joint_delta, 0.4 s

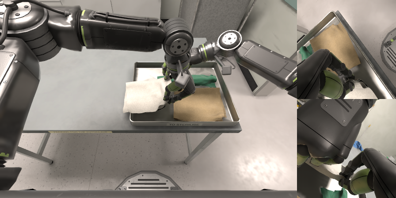R joints 70 46 -74 89 131 -54 -67, 486 -76 923, 2 44 -90, 0 90 44, 0, tips 16 36 125, 23 51 126, 8 50 125, -10 43 56, -22 42 51. L joints 100 5 -98 93 100 -70 -4, 379 -77 919, 0 42 -91, 0 91 42, 0, tips 15 -31 124, 24 -45 124, 6 -44 124, -10 -43 56, -22 -41 51. Torso joints 369. Base. Head 0 55. Camera 95 -2 1327, 57 0 -82, 0 -100 0

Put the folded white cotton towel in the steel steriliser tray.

R462528503470532476420500t503531486i496483492m496488493r500500500l500500500 L462433486434472514504500t503473490i495511495m498511493r500500500l500500500 T501 B500500500
